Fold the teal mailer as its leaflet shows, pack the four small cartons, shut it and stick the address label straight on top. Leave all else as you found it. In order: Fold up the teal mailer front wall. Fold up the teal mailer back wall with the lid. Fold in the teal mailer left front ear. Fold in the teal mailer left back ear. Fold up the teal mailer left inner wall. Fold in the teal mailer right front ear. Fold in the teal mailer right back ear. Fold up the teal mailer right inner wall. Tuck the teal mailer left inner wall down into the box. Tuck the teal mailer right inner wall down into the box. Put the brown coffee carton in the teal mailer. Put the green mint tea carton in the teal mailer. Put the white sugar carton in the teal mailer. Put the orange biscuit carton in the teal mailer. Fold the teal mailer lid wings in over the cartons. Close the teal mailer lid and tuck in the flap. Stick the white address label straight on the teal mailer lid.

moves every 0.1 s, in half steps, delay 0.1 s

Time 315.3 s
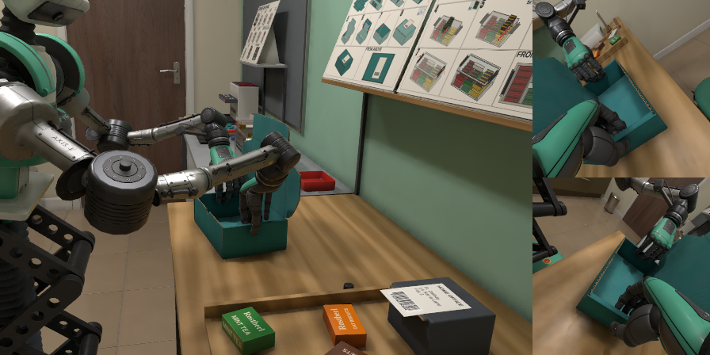C516 R494597486500600500461500592018t515531624i521563625m504563625r488564621l472565609e450551406 L473598540501600500461500592004t515463624i522444626m503443625r487443621l473441609e389570587

Rt500504500i500496500m500496500r500496500l500495500 Lt502487496r500502499
Rt500505500m500496500r500496500l500495500 Lt502488496
Rt500505500i500496500m500495500r500495500l501495500 Li498509497
Rt500505500i500496500m501501500r500501500l501495500 Lt502489496
Rt499500500i500498500r500501500l500495500
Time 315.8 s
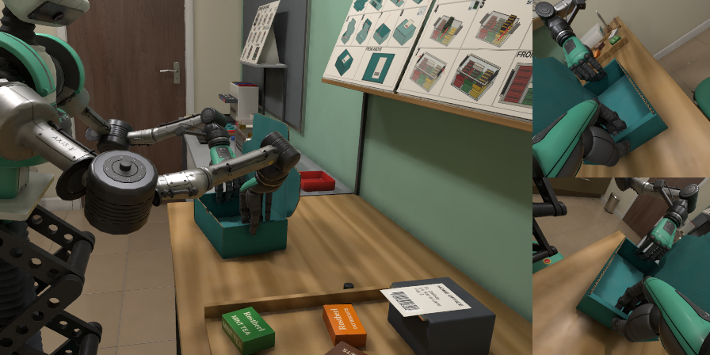C516 R494597486499600500461500592008t515536625i521559625m503559626r487559622l472558609e450551406 L473598540501600500460500592005t515463624i522444626m504443625r487443621l473441609e389570587

Rt500506498m501498499r500498499l500499500 Lt501489497r501501499
Rt501511496i500496498m500496499r500498499
Rt502516494i500493497m500494498 Lt502490497
Rl501499499 Lr500501500
Rt501514495i499493498l501498499
hold
Rl500499500
R498500500500504500500 L503508506502502502500
R496500500500510500500 L511508509502508502500
R494500499500514500500 L519506510500514502500
